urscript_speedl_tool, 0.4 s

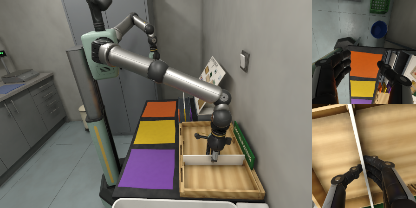R 200 626 620, -8 99 9, 23 -7 97, 1, tips 0 -10 144, 23 6 146, 0 9 146, -23 12 146. L -45 411 1450, 0 100 0, 99 0 -11, 65, tips 0 42 145, 23 -40 147, 0 -40 147, -23 -40 147. Base. Camera 682, -5 45 89, 99 11 0

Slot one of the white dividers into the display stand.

speedl(in_tool([0.000, 0.000, 0.004, 0.00, 0.00, 0.00]), a=5) # right
rq_move(255) # right
set_thumb([0.000, -0.024, 0.011]) # right
set_index([0.000, 0.016, 0.007]) # right
set_middle([0.000, 0.014, 0.007]) # right
set_ring([0.000, 0.014, 0.007]) # right
speedl(in_tool([0.001, 0.000, 0.000, 0.00, 0.00, 0.00]), a=5) # left
rq_move(125) # left
set_thumb([0.000, 0.000, 0.000]) # left
set_index([0.000, 0.000, 0.000]) # left
set_middle([0.000, 0.000, 0.000]) # left
set_ring([0.000, 0.000, 0.000]) # left
set_base([0.000, 0.000, 0.000])
